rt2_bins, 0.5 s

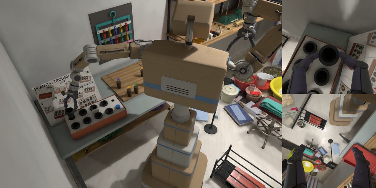R 291 -251 468, 0 0 -100, 0 100 0, 126, tips 0 -74 146, 0 74 147. L -305 692 144, -54 8 -84, 16 99 -1, 51, tips 0 33 146, 0 -34 146. Base. Camera -948 -227 1127, 66 36 -66, 44 -90 -5

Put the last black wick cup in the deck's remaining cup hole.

0 128 128 128 128 128 128 0 128 128 128 128 128 128 128 129 91 128 128 128 182 128 128 128 128 128 128 128 128 128
